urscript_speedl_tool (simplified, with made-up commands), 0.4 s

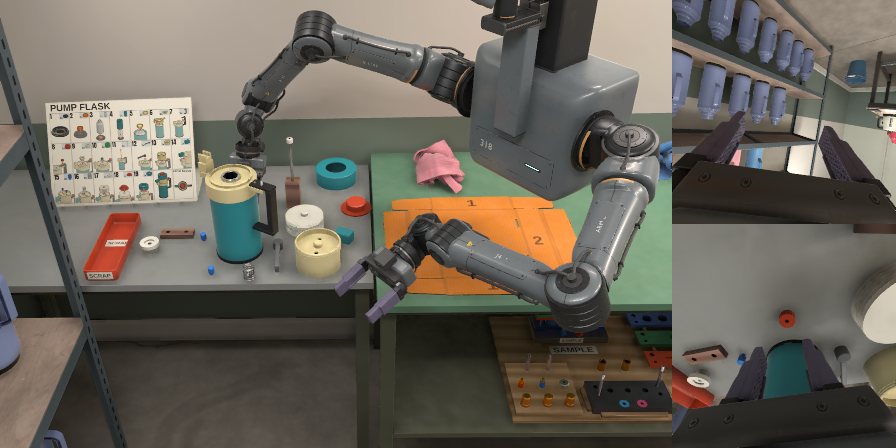R -273 1049 1645, -11 95 -29, 99 8 -11, 47. L 16 952 1102, -74 39 -55, 60 0 -80, 94. Base. Camera 1876, -2 57 82, 100 3 0

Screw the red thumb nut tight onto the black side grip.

right: speedl(in_tool([0.031, 0.011, 0.087, -0.23, 0.26, -0.15]), a=5)
right: rq_move(128)
left: speedl(in_tool([0.000, 0.000, 0.000, 0.00, 0.00, 0.00]), a=5)
left: rq_move(0)
set_base([0.000, 0.000, 0.000])
